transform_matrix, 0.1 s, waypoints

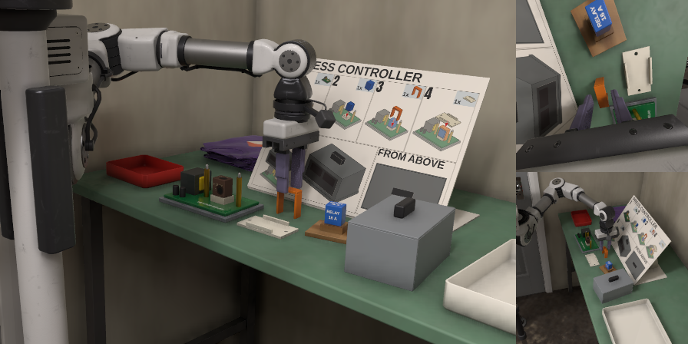R 667 -127 62, 0 -1 -100, -100 5 0, 33. Base. Camera -283 -717 394, 79 55 -27, 58 -81 4
matrix: -0.053 -0.999 0.003 0.667 -0.999 0.053 -0.012 -0.127 0.012 -0.004 -1.000 0.062; gripper: 0.033
base: 0.000 0.000 0.000

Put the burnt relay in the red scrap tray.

matrix: -0.053 -0.999 0.005 0.657 -0.999 0.052 -0.003 -0.106 0.003 -0.005 -1.000 0.101; gripper: 0.039
